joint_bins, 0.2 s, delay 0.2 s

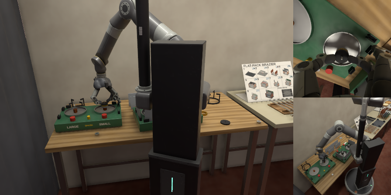R joints -74 47 1 96 -13 44 96, 212 560 118, 0 0 -100, 85 -53 0, 33, tips 0 -31 158, 30 95 176, 0 26 161, -30 95 176. Torso joints 908. Base. Camera -921 -193 656, 87 35 -36, 36 -93 -3

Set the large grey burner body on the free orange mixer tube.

132 122 130 131 125 131 118 69 128 129 128 128 142 121 128 129 128 128 141 121 128 128 128 128
